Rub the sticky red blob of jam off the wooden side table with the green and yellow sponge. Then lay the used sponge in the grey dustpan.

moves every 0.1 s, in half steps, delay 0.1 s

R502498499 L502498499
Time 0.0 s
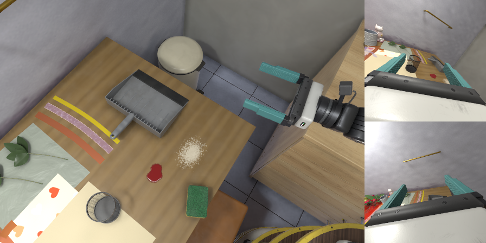C567 R546639336410507544544503590110e635573250 L484694211448507585583480552110e536604143

R498512490501494497500
R491530478503486490500
R486548469505478485500
R480560460506472483500
R480566459508470482500
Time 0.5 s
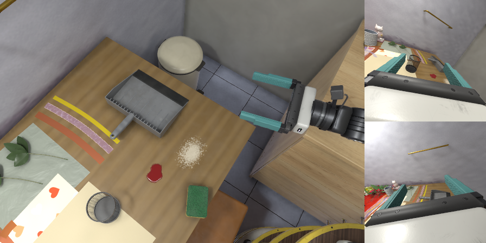C567 R544648331406513533532497595110e634574253 L484694211448507585583480552110e536604143

R481568456507470480500
R483566455507470480500
R483566455507470480500
R483568457507470480500
R483566457507470480500
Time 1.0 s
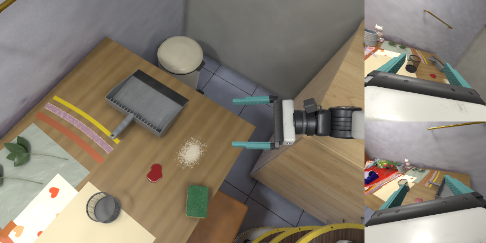C567 R538667319405530507503487599110e629577264 L484694211448507585583480552110e536604143

R483566457507470480500
R483566457507470480500
R484566459507470480500
R485566456505470481500
R485568456507470478500
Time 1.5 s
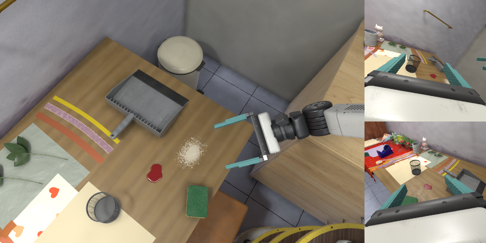C567 R532686307414548483471482594110e621582274 L484694211448507585583480552110e536604143

R486566458507470480500
R487566460507470480500
R489566459507470480500
R489566459507470480500
R489566461507472480500
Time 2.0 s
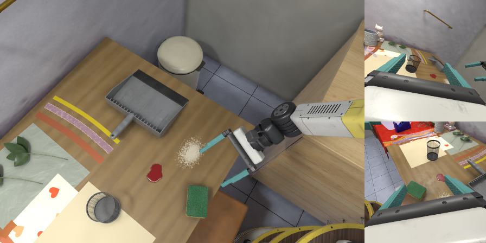C567 R528705296433564464442485580110e610589281 L484694211448507585583480552110e536604143

R489566461507472480500
R490566463507470480500
R490566463507470480500
R491566465507470480500
R492564469508474482500
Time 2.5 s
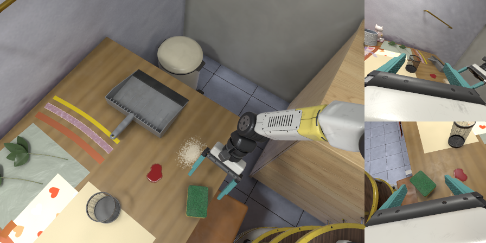C567 R525724286459578452420494559110e594598285 L484694211448507585583480552110e536604143

R493560471507478484500
R495548476505486490500
R495536482
R498522490
hold
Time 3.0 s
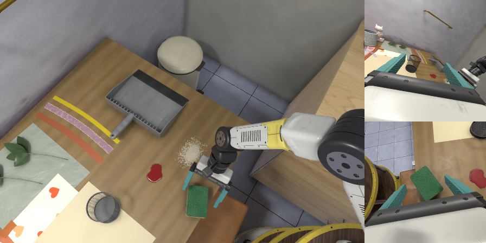C567 R522738279474583451412500547110e580607284 L484694211448507585583480552110e536604143

hold
hold
hold
hold
R502498499
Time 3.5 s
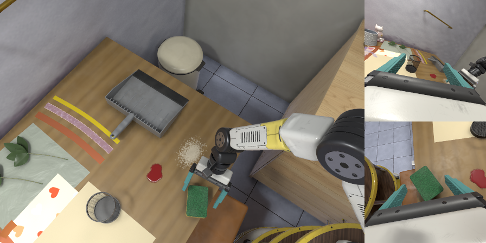C567 R522738279474583451412500548110e580608285 L484694211448507585583480552110e536604143

hold
hold
R500516494
R498536490
R498546488
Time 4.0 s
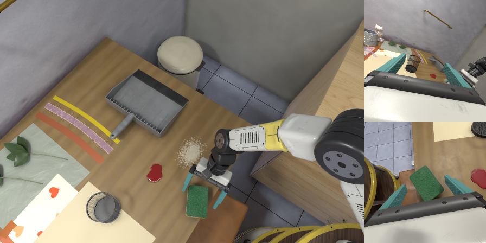C567 R522741279474583451412500548110e579608285 L484694211448507585583480552110e536604143

R496544489
R496536491
R499526492
R500512496
hold
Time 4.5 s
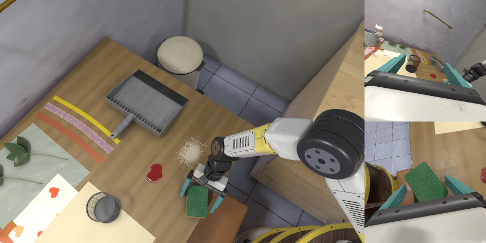C567 R521751276474583451412500548110e575616289 L484694211448507585583480552110e536604143

hold
R502498499500498500460
R502500499500498500460
R502500499500500500460
R502498499500500500460
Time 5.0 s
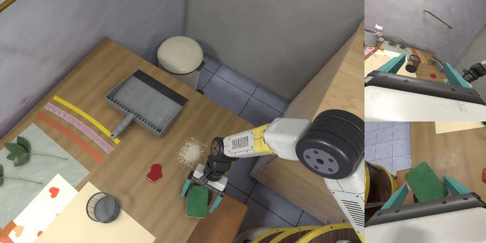C567 R521751276474583451412500547093e575617289 L484694211448507585583480552110e536604143

R502498499500500500490
R500498500501500502490
R502500499501500502490
R502500499500500500490
hold
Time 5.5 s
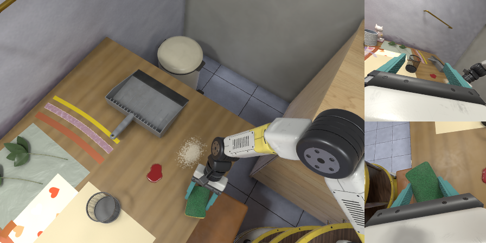C567 R521751276474583451412500547071e575617289 L484694211448507585583480552110e536604143

R502498499500500500490
R501498497500500500490
R501500497500500500490
R502500499500500500490
hold
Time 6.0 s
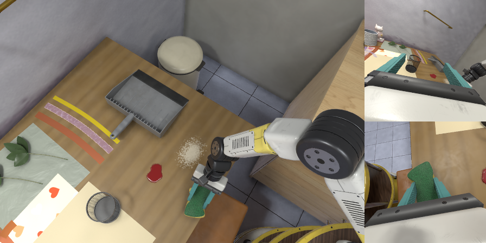C567 R521751276474583451412500547047e575617289 L484694211448507585583480552110e536604143

hold
hold
R500482500500500500497
R494464502500504500497
R480460510500514500497
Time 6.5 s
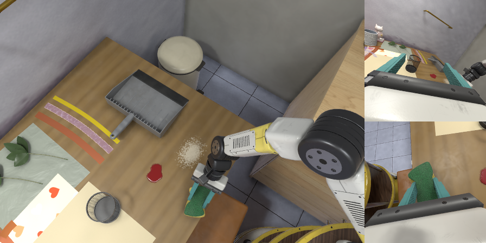C567 R521748277474583451412500547046e575616288 L484694211448507585583480552110e536604143

R466466522500526500500
R455480528500532500500
R450490532500532500500
R450496532500532500500
R448498533501534502500
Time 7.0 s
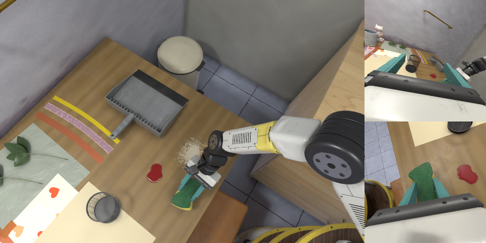C567 R509742284462583459427501568045e576612286 L484694211448507585583480552110e536604143

R449500530501534502500
R450498532501532502500
R450498532500532500500
R450498532502534499500
R451498534503534501500
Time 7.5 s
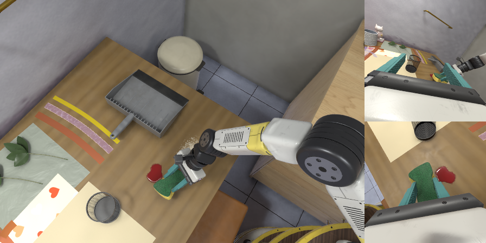C567 R495743293451583473452501588045e573614285 L484694211448507585583480552110e536604143

R451500534501532502500
R455508533500532500500
R458514529500532500500
R472524517501526502500
R488530509503516501500
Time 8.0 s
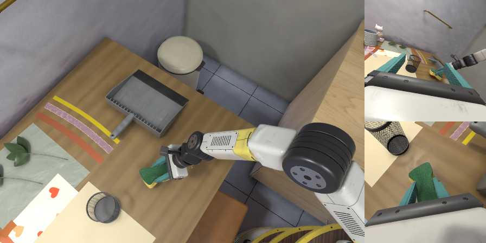C567 R482745301445583488480501598045e567618282 L484694211448507585583480552110e536604143

R500528504502508499500
R500518500
R502512499501500502500
R504512499
R504510499
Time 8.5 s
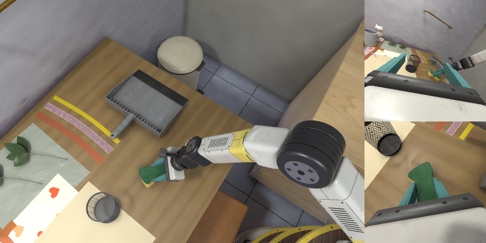C567 R481751302444583492486500599046e567623285 L484694211448507585583480552110e536604143

hold
hold
hold
hold
R505504496
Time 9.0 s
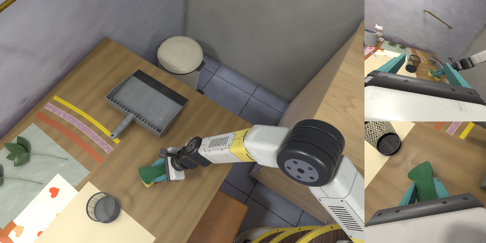C567 R481751302444583492486500599046e567624286 L484694211448507585583480552110e536604143

R504504494
R504504494
hold
R505504496
hold
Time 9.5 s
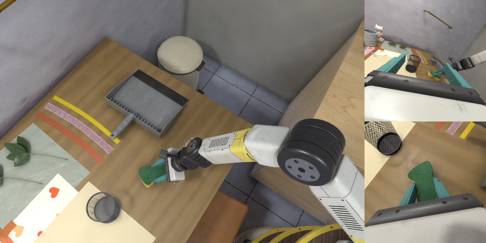C567 R481751302444583492486500599046e567624287 L484694211448507585583480552110e536604143

hold
hold
R504504499
R503504501
R500504504
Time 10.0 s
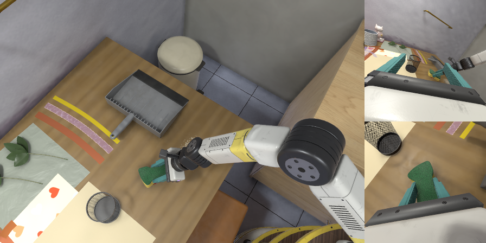C567 R481751302444583492486500599046e567624287 L484694211448507585583480552110e536604143

R499502509
R498502511
R498504511
R498502511
R497502514
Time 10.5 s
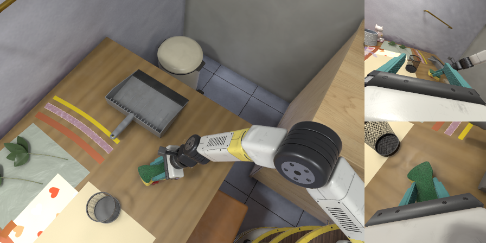C567 R480752304444583492486500599046e566625286 L484694211448507585583480552110e536604143

R496502512
R499502509
R501502508
R500504506
R500504506
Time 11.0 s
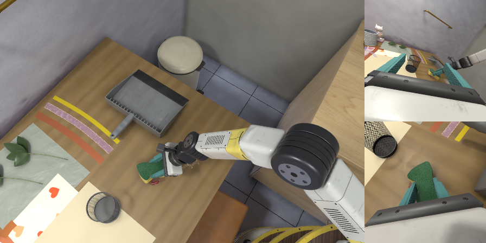C567 R479751307444583492486500599046e565626285 L484694211448507585583480552110e536604143

hold
R502502506
R502502506
R505502507
R507502508
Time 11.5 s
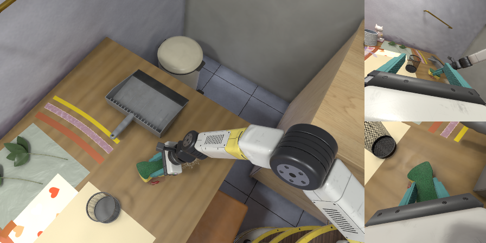C567 R479752307444583492486500599046e564626285 L484694211448507585583480552110e536604143

R510502509
R512502508
R516502507
R518504502
R519504495
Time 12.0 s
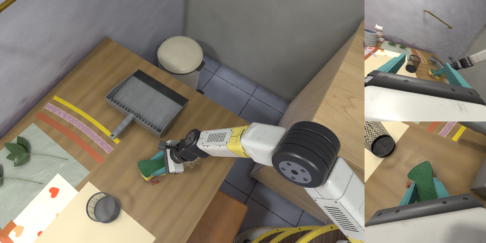C567 R480751309444582492486500599046e565626286 L484694211448507585583480552110e536604143

R519504488
R519504482
R517504478
R516504475
R513504473
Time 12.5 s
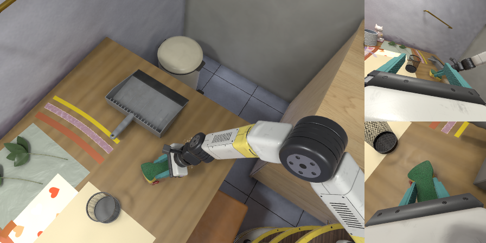C567 R484751306444583493486499599046e569624288 L484694211448507585583480552110e536604143

R513504473
R511504474
R508504476
R504502477
R500504478
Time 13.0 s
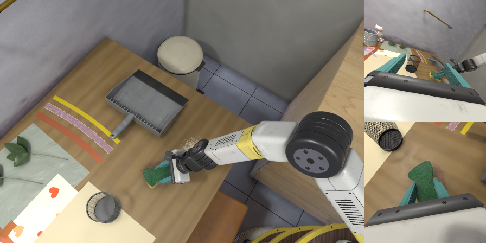C567 R485751300444583493486499599046e571622290 L484694211448507585583480552110e536604143

R499504481
R498504484
R496502484
R497502486
R496504489
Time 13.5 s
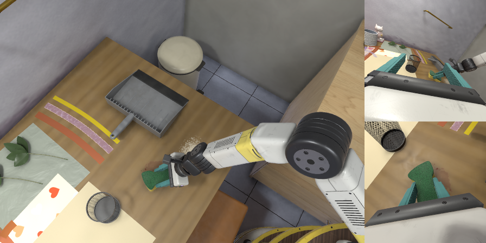C567 R484751298444583493486499599046e571622290 L484694211448507585583480552110e536604143

R494504490
R492502490
R491502493
R489504498
R485504506
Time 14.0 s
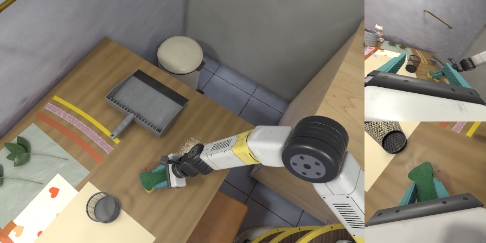C567 R482752297445583493486500599046e569623288 L484694211448507585583480552110e536604143

R484502513
R484502519
R486502525
R487502528
R487502528
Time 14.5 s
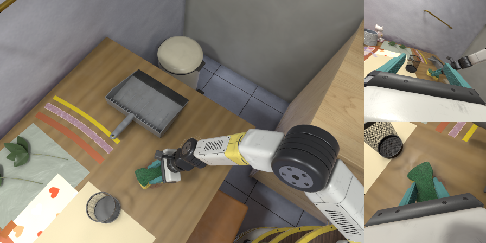C567 R477752301444583492486500599046e564625284 L484694211448507585583480552110e536604143

R491502527
R495502526
R497502525
R500502522
R505502518
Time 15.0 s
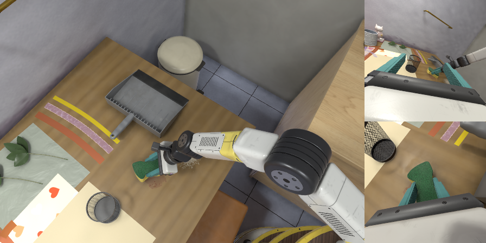C567 R475752308444583492486500599046e562628283 L484694211448507585583480552110e536604143

R508502514
R509502512
R511502511
R512502508
R511504506
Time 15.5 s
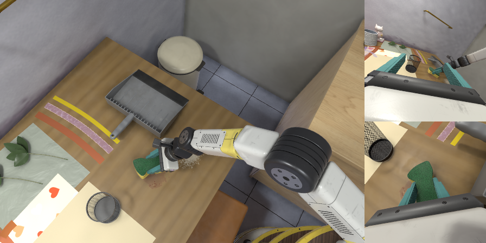C567 R476751311444583492486500599046e562628284 L484694211448507585583480552110e536604143

hold
R508504503
hold
hold
hold
